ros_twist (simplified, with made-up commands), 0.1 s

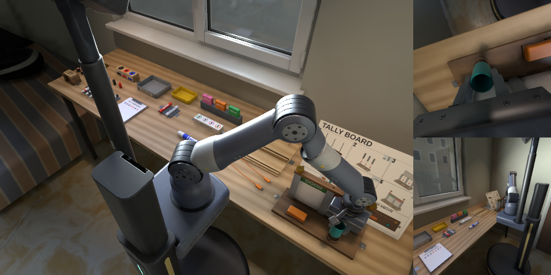R 285 -469 869, 0 0 -100, 1 100 0, 37. Base. Camera -342 -416 1792, 54 45 -71, 61 -79 -4

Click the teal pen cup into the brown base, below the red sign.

twist: {linear: {x: -0.002, y: -0.011, z: -0.042}, angular: {x: 0.00, y: 0.00, z: 0.00}}
gripper: {position: 0.027}
cmd_vel: {linear: {x: 0.000, y: 0.000}, angular: {z: 0.00}}
